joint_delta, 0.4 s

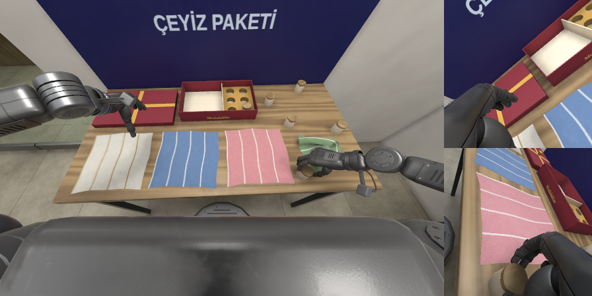R joints 48 95 -86 121 107 -26 -54, 271 -339 60, 0 1 -100, 54 84 0, 41, tips 15 18 125, 24 73 126, 7 74 126, -10 40 66, -22 39 60. L joints 113 77 -117 132 57 -63 64, 399 292 213, 0 0 -100, -100 0 0, 96, tips 15 12 123, 21 -106 124, 4 -106 125, -13 -107 122, -28 -104 102. Torso joints 339. Base. Head 0 60. Camera 62 0 613, 49 0 -87, 0 -100 0

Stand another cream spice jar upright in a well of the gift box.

R500500500500500500500483t500514498i500494499m500491498r500500495l501501497
